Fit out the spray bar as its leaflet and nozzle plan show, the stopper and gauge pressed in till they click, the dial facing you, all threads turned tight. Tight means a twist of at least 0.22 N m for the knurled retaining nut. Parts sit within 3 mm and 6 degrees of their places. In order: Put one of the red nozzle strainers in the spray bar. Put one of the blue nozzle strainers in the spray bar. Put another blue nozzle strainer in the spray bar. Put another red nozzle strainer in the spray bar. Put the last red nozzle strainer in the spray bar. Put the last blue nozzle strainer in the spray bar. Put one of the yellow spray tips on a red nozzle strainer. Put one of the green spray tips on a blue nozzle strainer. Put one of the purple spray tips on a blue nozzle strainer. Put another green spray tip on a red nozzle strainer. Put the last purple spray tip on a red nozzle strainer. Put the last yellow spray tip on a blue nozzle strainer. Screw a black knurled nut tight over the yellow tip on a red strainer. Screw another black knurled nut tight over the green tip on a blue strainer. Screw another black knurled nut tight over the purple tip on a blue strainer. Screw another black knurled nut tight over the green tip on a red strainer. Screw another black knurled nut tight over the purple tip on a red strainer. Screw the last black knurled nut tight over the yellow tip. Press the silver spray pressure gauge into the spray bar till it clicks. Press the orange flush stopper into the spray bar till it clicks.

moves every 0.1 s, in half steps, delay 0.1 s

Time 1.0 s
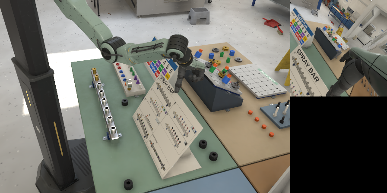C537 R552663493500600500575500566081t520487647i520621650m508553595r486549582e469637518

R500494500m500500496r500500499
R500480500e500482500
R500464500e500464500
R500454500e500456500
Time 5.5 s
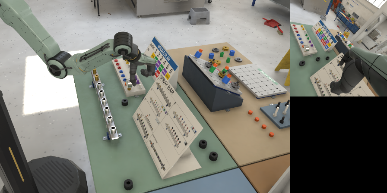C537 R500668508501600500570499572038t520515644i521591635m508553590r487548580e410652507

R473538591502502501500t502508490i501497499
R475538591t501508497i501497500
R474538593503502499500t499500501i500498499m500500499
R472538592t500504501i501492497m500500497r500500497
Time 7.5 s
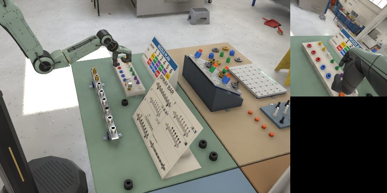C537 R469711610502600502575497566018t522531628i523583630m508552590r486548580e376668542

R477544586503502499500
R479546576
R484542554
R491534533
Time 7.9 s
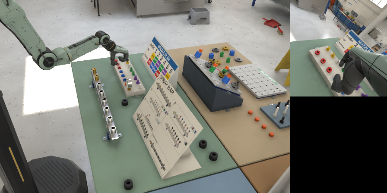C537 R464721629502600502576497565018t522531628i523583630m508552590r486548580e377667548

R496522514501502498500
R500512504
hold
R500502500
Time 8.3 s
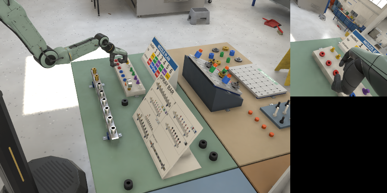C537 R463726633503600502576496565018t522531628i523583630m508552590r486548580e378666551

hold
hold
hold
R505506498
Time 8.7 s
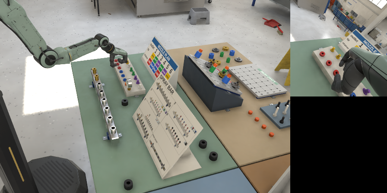C537 R463726633503600502576496565018t522531628i523583630m508552590r486548580e378666551

R508516497
R507526499
R504530500t500501500i500499500
R500524500t500505500i500495500
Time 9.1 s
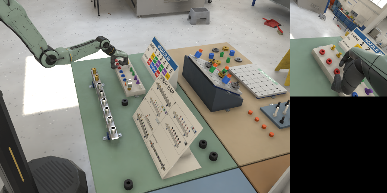C537 R464731633503600502576496565018t522531628i523583630m508552590r486548580e379666551

R498516499
R500508500i501495500
Ri501495500
hold
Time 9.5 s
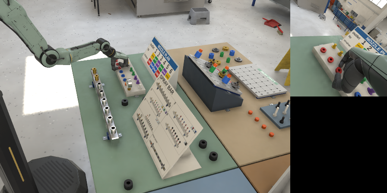C537 R464733633503600502576496565010t522535628i524577630m508552590r486548580e379666551

Rt500501501i500496501
Rt500499500i500499500
Rt500502499i500497499m500500498r500500498
Rt501505498i501495497m500499496r500500496
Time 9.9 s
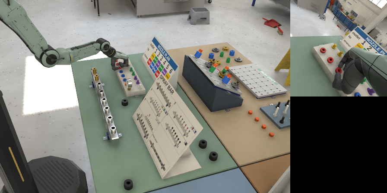C537 R464733633503600503576496565009t522535628i524574630m508552590r486548580e379666551

Rt501506498i501494497
Rt501507498i501493497m500500496r500500496
Rm500500496r500500497
Rm500500496r500500497
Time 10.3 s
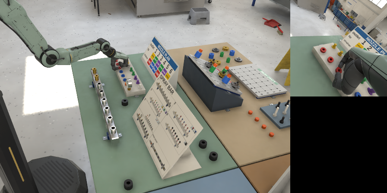C537 R464733633503600503576496565007t523537628i524573630m508552585r486548575e379666551

Rm500500496r500501497
R498502499m500500496r500501497
R498490499
R498476499m500501497r500501497
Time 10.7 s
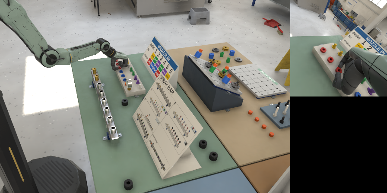C537 R464733633503600502576496565006t523537628i524573630m508552579r486549571e379666551

R500458500
R498446495500498500500
R492442473500494500500m500501498r500501498
R485446448500488500500
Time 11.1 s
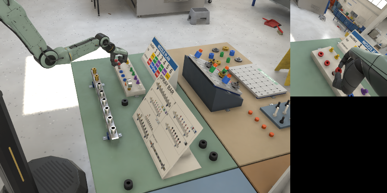C537 R463723632503600503575496566007t523537628i524573630m508553577r486550569e378666550

R476454427499484502500
R471460414501482503500
R470466410499480502500
R471470408499480502500
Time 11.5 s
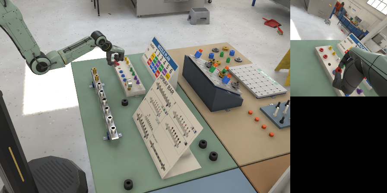C537 R458713616503600504567495574007t523537628i524573630m508554575r486551567e371670541

R471472408498480504500
R469472407498480504500
R469472407499480502500
R469474407497480501500
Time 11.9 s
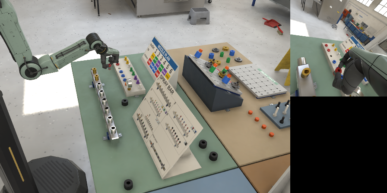C537 R451706595502600504555495583007t523537628i524573630m508554575r486551567e363672532

R469474407497480503500
R470476405498480504500
R470482410498482504500
R474488418497484503500
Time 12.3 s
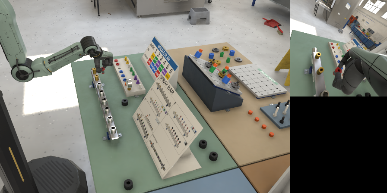C537 R445701575502600505542495591007t523537628i524573630m508554575r486551567e356672528

R480504438497486503500
R488518460497490503500
R494520482
R498512495
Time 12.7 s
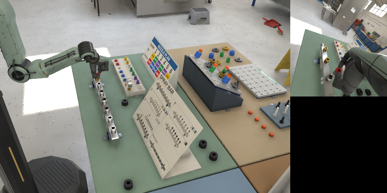C537 R441702563500600504534497594007t523537628i524573630m508554575r486551567e354673527

hold
hold
hold
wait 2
R500512500
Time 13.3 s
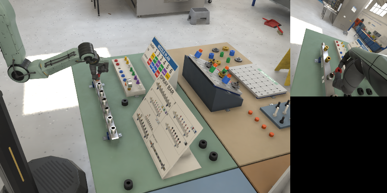C537 R441703563500600503534497594007t523537628i524573630m508554575r486551567e354673527

R501524498498500499500
R501528498
R500524500
R500518500
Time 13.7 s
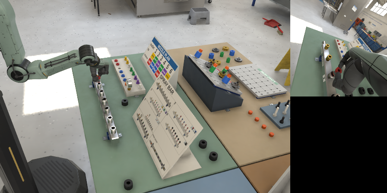C537 R441707563500600502534498594007t523537628i524573630m508554575r486551567e353673527

R500516500
R500520500
R500526500
R500526500
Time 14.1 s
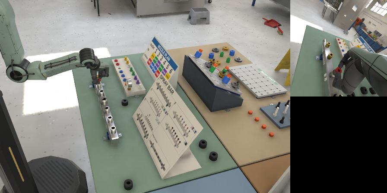C537 R441711563500600502534498594007t523537628i524573630m508554575r486551567e352673527

R498522499
R500512500
R500504500
hold
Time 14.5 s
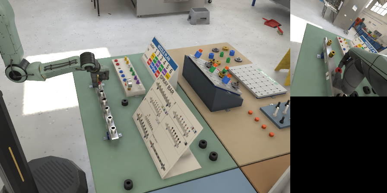C537 R441716563500600502534498594007t523537628i524573630m508554575r486551567e351673527

hold
Rt500504499i501496499
R500500500t500501500i500499500
Rt500499500i500501500
hold
Rt500498500i500501500
Ri500501500
Rt500494502i499506500m500500501r500500501
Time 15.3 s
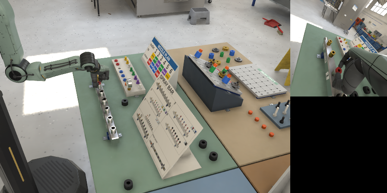C537 R441716563500600502534498594010t523535628i524575630m508554575r486551567e351673527

Rt500494501i499507500m500499506r500498506
Rt500496500m500498509r500499506
R500492500t500500499m500498509r500499507
R500478500m500500507r500499506
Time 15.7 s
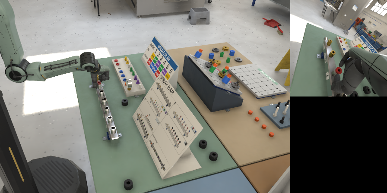C537 R441716563500600502534498594018t523529629i523582630m508552583r486550573e351673527

R508466508500504500500m500501505r500499505
R523460523500510500500r500499503
R540470540500516500500r500500502
R559488557500524500500m500500501
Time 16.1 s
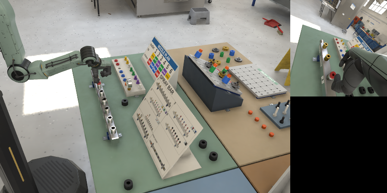C537 R444708566500600502539498592018t522530628i523582630m508552589r486548579e353673527

R567504567500530500500
R570514570501530498500
R570524570503530497500
R569528568503530497500
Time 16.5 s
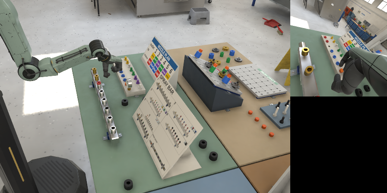C537 R459710581500600501557499582018t523531628i523582630m508552590r486549580e363672530

R564532564502528496500
R560538560502526494500
R547540548502522494500
R527540529502514496500
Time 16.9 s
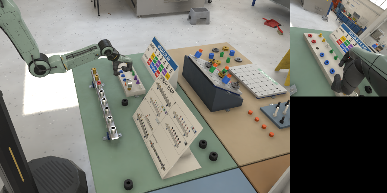C537 R473718594502600502573497568018t523531628i523582630m508552590r486549580e373670535

R512532514502506496500
R503520503
R500510500
hold
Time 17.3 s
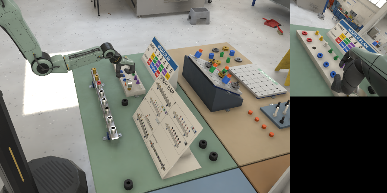C537 R476723597503600503576496565018t523531628i523582630m508552590r486549580e376669537

hold
hold
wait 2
R501512498
R500524500
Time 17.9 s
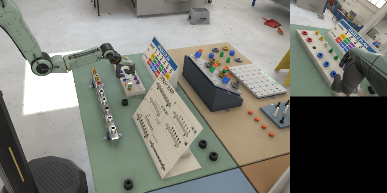C537 R475724597503600503576496565018t523531628i523582630m508552590r486549580e375669537

R500536500
R500538500t500501500i500499500
R500532500t500505500i501495500
R500522500
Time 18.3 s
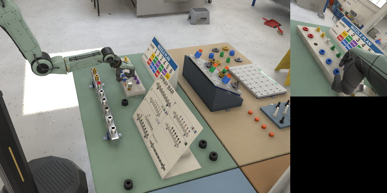C537 R476731597503600503576496565017t523531628i523582630m508552590r486549580e376669537

R500512500i501495500
Ri500495500
hold
Rt500502501i500496501
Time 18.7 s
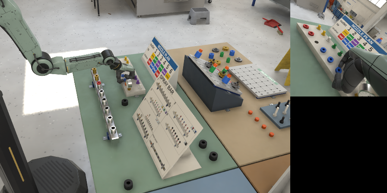C537 R476733597503600503576496565009t523535628i524576630m508552590r486549580e376669537

Rt500499500i500499500
Rt500502499i500497498m500500497r500500498
Rt500506498i501494497m500499496r500500496
Ri501494497
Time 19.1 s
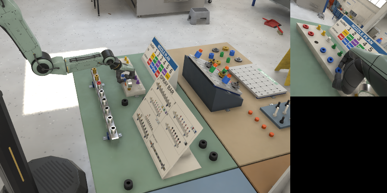C537 R476733597503600503576495565008t522535628i524574630m508552589r486549579e376669537

Rt500507498i501493497m500500496r500500497
Rt501507498m500500496r500500497
Rm500500496r500500497
Ri501492497m500500496r500501497
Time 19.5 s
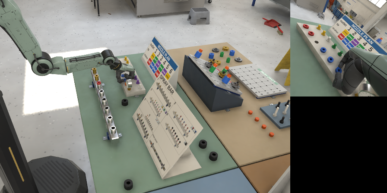C537 R476733597503600503576496565006t522537628i524573630m508552583r486549575e376669537

Rm500500496r500501497
R500500500
R500490500m500501497r500501497
R500476500
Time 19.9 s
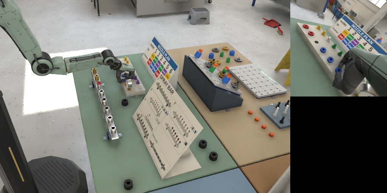C537 R476733597503600503576496565006t522537628i524573630m508552579r486550571e376669537

R500458500
R495446496m500501499r500501498
R484436480499498502500
R470432462499494502500
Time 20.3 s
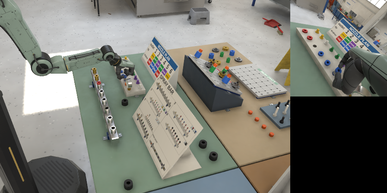C537 R475725597504600503576495565007t523537628i524573630m508553577r486551568e375669537

R461438443497490501500
R456450430497488501500
R454458422499488502500
R456464419499488502500
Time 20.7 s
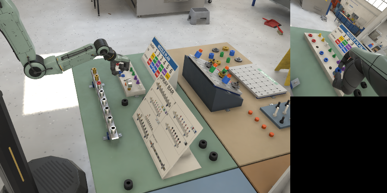C537 R467711585504600502572496570007t523537628i524573630m508554576r486551567e367671532

R457468417498488504500
R457472415500488504500
R458474413500488504500
R458476413498488504500
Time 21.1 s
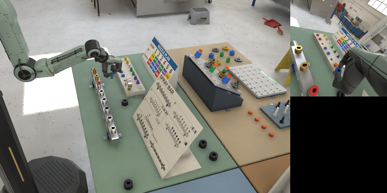C537 R458704567503600503565496576007t523537628i524573630m508554576r486551567e359672528

R459482416498490504500
R464490424498490504500
R473506445499492502500
R486518466499496502500
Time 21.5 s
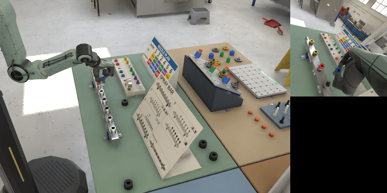C537 R449700549502600504559496581007t523537628i524573630m508554576r486551567e354673526

R494518484
R498512495
R500506500
R500502500
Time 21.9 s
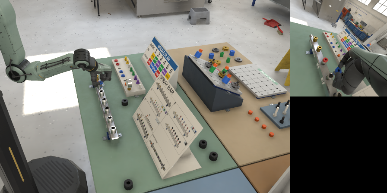C537 R447703545501600504557496582007t523537628i524573630m508554576r486551567e352673527

hold
hold
hold
R500512500497498501500
R500522500
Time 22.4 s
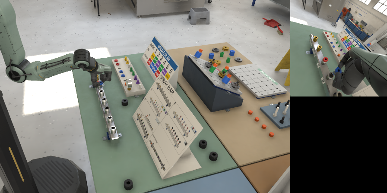C537 R447703545501600503557497582007t523537628i524573630m508554576r486551567e352673527

R499526502
R497524501
R500518500
R500514500
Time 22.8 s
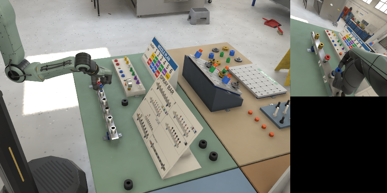C537 R447709545500600502557498582007t523537628i524573630m508554576r486551567e351673527

R500520500
R500526500
R500526500
R500522500
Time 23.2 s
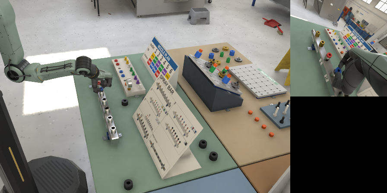C537 R447714545500600502557498582007t523537628i524573630m508554576r486551567e350673527

R500512500
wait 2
Rt500504499i500496499
Rt500501500i500499500
R500500500t500499500i500501500
R500500500
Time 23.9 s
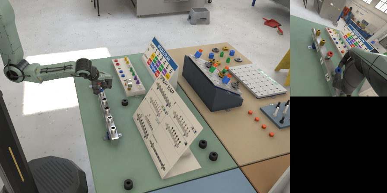C537 R447716545500600502557498582009t523536628i524574631m508554576r486551567e349673527

Rt500499500i500501500
Rt500498500i500501500
Rt500494500i499505500m500500501r500500501
Rt500492501i499508499m500499506r500498506
Rt500496500m500500507r500497508
R500488500t499500500i500503500m500500507r500497508
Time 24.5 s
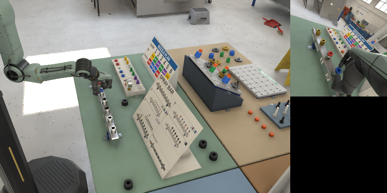C537 R447716545500600502557498582017t522530629i523579630m508553578r486551569e349673527

R501472503t500502500m500500507r500499506
R508464518500502500500m500499506r500500504
R518462544500506500500
R527472570500508500500
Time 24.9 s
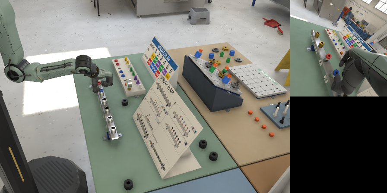C537 R447711546501600502557498582018t522530629i523583630m508553588r486548578e351673527

R534488590500510500500m500500501r500500501
R539502599500512500500
R540510601501512498500
R538516600503512497500
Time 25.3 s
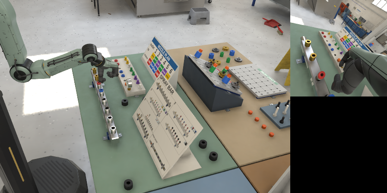C537 R455707565500600501563499577018t522530629i523582630m508552589r486548579e357672527

R536520600503512497500
R537522598503512497500
R539524599503512497500
R538528596502510496500
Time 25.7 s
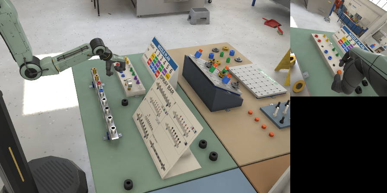C537 R463711587501600502570498571018t522530629i523582630m508552590r486548580e366671532

R535532593502510496500
R526536572503508497500
R518538546503506497500
R508532523
